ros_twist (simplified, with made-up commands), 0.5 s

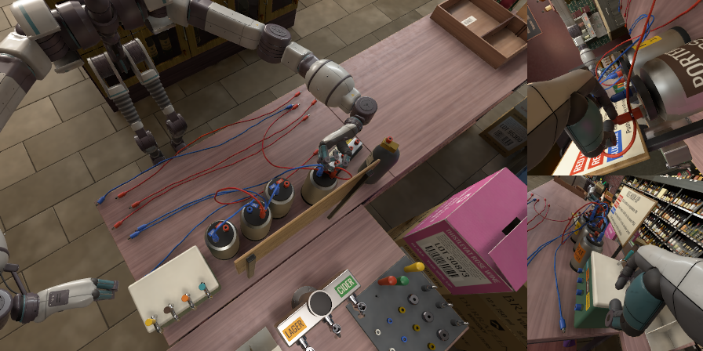R 905 -416 264, 10 22 -97, 40 88 24, 10, tips 24 36 133, 26 80 135, 8 54 93. L 985 379 258, 82 -55 -16, 55 83 -5, 0, tips 15 -48 132, 27 -66 137, 9 -55 81. Base. Camera 1171 -105 1184, -31 27 -91, 58 82 4

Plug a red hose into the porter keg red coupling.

right_twist: {linear: {x: 0.000, y: 0.000, z: 0.000}, angular: {x: 0.00, y: 0.00, z: 0.00}}
right_gripper: {position: 0.011}
right_thumb: {thumb_x: 0.000, thumb_y: 0.000, thumb_z: 0.000}
right_index: {index_x: 0.000, index_y: 0.000, index_z: 0.000}
right_middle: {middle_x: 0.000, middle_y: 0.000, middle_z: 0.000}
left_twist: {linear: {x: 0.000, y: 0.000, z: 0.017}, angular: {x: 0.00, y: 0.00, z: 0.00}}
left_gripper: {position: 0.000}
left_thumb: {thumb_x: 0.000, thumb_y: -0.006, thumb_z: -0.004}
left_index: {index_x: 0.000, index_y: 0.007, index_z: -0.005}
left_middle: {middle_x: 0.000, middle_y: 0.000, middle_z: -0.002}
cmd_vel: {linear: {x: 0.000, y: 0.000}, angular: {z: -0.002}}
